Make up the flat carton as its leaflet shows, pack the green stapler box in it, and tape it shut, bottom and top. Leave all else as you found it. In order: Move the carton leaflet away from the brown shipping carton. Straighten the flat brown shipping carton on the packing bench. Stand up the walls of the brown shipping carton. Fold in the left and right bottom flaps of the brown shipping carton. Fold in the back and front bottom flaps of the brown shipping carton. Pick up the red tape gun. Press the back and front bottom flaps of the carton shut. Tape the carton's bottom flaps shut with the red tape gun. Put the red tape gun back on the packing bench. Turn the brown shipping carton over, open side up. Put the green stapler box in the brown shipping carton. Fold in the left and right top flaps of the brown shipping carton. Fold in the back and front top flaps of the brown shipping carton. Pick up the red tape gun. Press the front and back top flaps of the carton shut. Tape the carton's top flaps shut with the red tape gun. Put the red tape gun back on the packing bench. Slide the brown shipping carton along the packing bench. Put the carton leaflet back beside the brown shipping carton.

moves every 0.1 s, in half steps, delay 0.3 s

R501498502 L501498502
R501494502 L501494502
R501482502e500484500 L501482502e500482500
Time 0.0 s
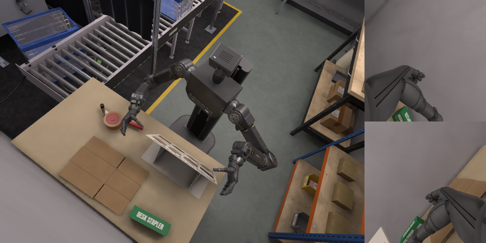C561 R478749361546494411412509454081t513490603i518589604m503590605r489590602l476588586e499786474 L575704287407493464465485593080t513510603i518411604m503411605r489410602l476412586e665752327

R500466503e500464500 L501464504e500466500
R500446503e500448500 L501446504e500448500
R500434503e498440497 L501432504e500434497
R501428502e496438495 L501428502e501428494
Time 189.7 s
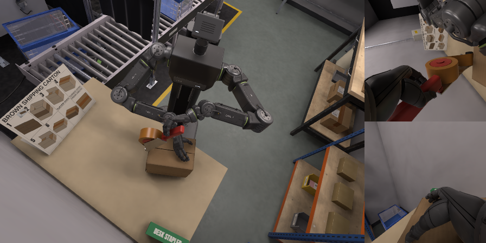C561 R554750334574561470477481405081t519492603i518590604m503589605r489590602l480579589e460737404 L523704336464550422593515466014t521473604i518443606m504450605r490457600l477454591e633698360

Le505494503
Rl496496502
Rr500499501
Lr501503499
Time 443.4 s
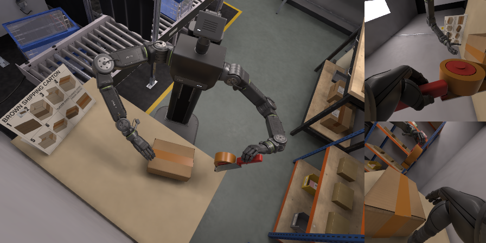C561 R499763336530592475571461441081t512489603i518589604m504590605r489590603l477588586e440694416 L617722317445547431580554473015t512477604i519449605m505449606r489448600l477448591e673734408

R482482501500518498500t500513500i500488500m500487500r500488500 L416528550548512488500
R475478500497522497500t500506500i500495500m500488500r500488500l500494503 L392536563560512485500
R471474501497524497500t500503500i500496500m500495500r500495500l500491502 L380538570566508483500
R468468502495526497500t500503500i500499500m499500500r500495500 L372540574569504480500
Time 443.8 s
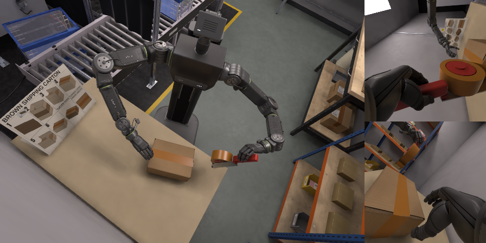C561 R498762335529592474568461438058t513505604i518574605m504577605r489579602l477581589e439693417 L610726321445559441581555479016t512477604i519449605m505449606r490448601l478448591e674730407

R466464503495528497500t500507500i500496500m500501500r500498500 L370540574569498480500
R464462503495530497500t500501500i500499500m500498500 L366538575567494479500
R460460506493530498500t500499500 L364534574563490480500t506458476l499502500
R457458509493532498500 L360530573559486481500
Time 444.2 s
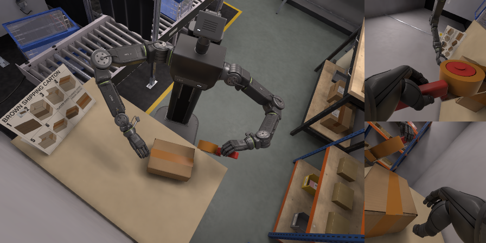C561 R493758335527591468557458430049t513510604i518571605m503573605r489571602l477572592e437692422 L590733332451581469586551495016t512477604i519449605m505449606r490449600l478448591e675721400

R455454509491534498500 L357528571557480481500
R452450512491536498500 L355526572553476482500
R448448513491538498500 L353526572551472483500
R445446518491540498500 L353524570547468484500
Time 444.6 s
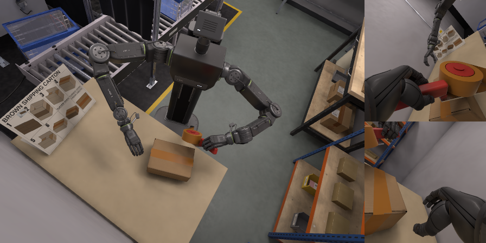C561 R486751335522589461544455422048t512510604i518570605m504570605r489571602l477572592e434691430 L568740343462592496591538517016t513477604i519449605m505449605r490449600l478448591e666726388

R441442519491544498500 L354524568544464487500
R438440524491546498500 L354526566539462490500
R433438527493550498500e487516563 L354528566536458495500
R428436533494552500500e491522560 L355532564531454498500e356546471
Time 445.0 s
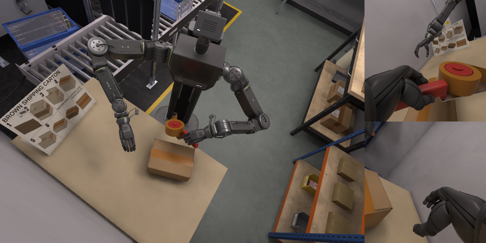C561 R477743337513587452525451417048t512509604i518570605m504570605r489571602l477572592e431690439 L546745355471594516590521539015t514477604i519448606m505449605r490449600l478449591e648734374

R424434536496556499500 L357536561528452503500t504459477i498523489r501507498l501502500e360530478
R419434539497558497500 L358542559525450508500e366528491
R418434542499560496500 L360550556522450513500e367542513
R415436546502562493500 L364556557517452518500t502461477m500512494l499500500e370552533
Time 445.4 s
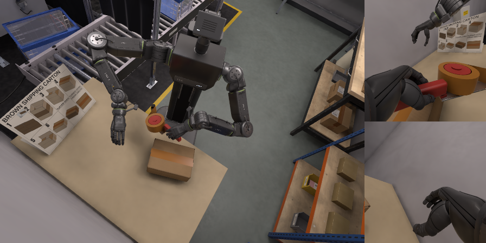C561 R465733341500585447501447415048t512509604i518570605m504570605r489571602l477572592e429693449 L522751364469592526578509562015t515476604i518447606m505449605r490450600l478449591e625741368

R415436548505562495500 L366560559514454521500e377552544
R416440550509560494500 L371566562510458524500t498462478i502527488l499500500e385554558
R416444550513558493500 L374570565508462525500e389558576
R418450550515554492500 L380572572506468525500e397552582
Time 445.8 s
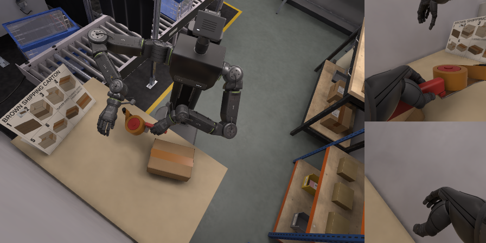C561 R451723348486586450471448420048t512509604i518570605m504570605r489571602l477572592e429694456 L500760373457587526558505581014t518474604i514445606m504449605r491453600l478451591e604748371

R422454549517550494500 L387574576504472524500e401526566
R433460544517542494500 L403576574503480522500t496462477e415512555
R443466537517536496500 L420578566503486518500e429512553
R461476526512524497500 L446576549502492514500e453518551
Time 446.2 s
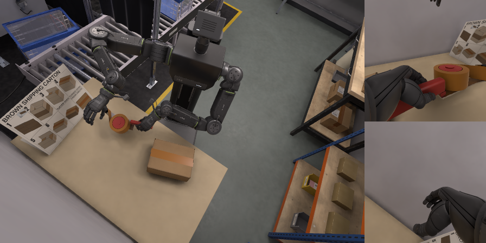C561 R436715356476590462445456429048t512509604i518570605m504570605r489571602l477572592e429693459 L479772383444580520541507591014t518474604i517445606m504449605r491453600l477451591e587756382

R479484516508516498500 L469572533501494510500e473520546
L486562518
R499494502 L496552509
L501536504t496461478
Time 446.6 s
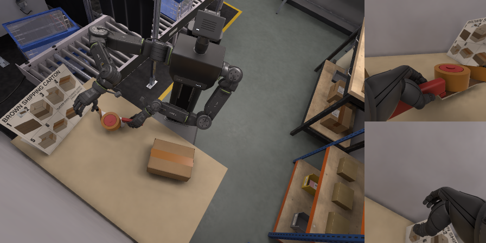C561 R428711361474593473434462436048t512509604i518570605m504570605r489571602l477572592e429691459 L468785391437576517535508593015t517475604i518446606m504449605r491453600l477451591e578758389

L502524501499500502500t499470487i499521492m500508497r500503499
L502514501t498488497i499507498m500503499r500502499
L502506501500500500500t502500500i500498500m500499500r500501500l500499500
Lt502500499i500497500r500499500l500498500
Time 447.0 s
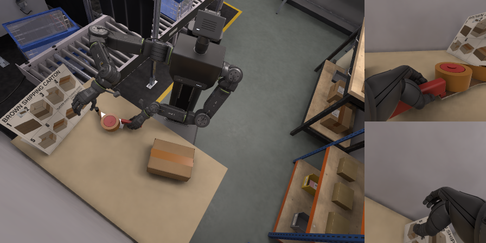C561 R428711361473593474432463436048t512509604i518570605m504570605r489571602l477572592e429691458 L467792392436575516534509594015t515476604i518447606m505449605r490451600l477451591e578759393

Lt502500499i500496500m500498500l500497500
L502498501t501500499i500497500m500497500r500498500l500497500
Lt500503499i500495500m500494500r500494500l500493500
Lt497508500i500491500m500489500r500488501l500489501
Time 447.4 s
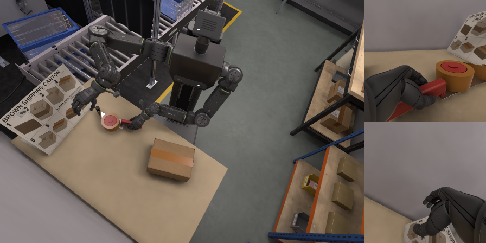C561 R428711361473593474432463436048t512509604i518570605m504570605r489571602l477572592e429691458 L467793392436575516534509594021t517479604i517444606m505447605r490450601l477449591e578760393

Lt496513500i500488499m499485500r500483501l499485501
Lt497515500i500485499m499483500r500481501l499481500
Lt498512500i500488500m499487500r499485501l500485499
hold
